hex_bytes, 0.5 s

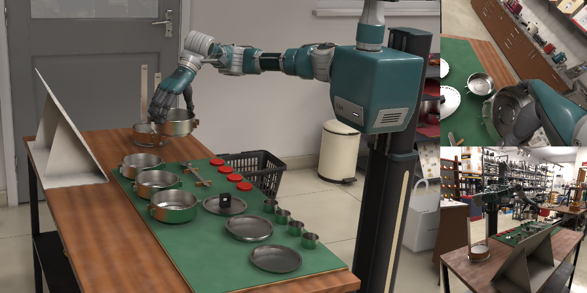R -97 499 1586, -4 100 -5, -58 -6 -81, 96, tips 15 -19 119, 21 113 120, 4 114 121, -13 111 119, -28 106 101. Base. Camera 737, 2 34 94, 100 -5 0

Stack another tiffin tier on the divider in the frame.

3724835D18047DDAE1000800800800800800800800800800800800800800800800800800800
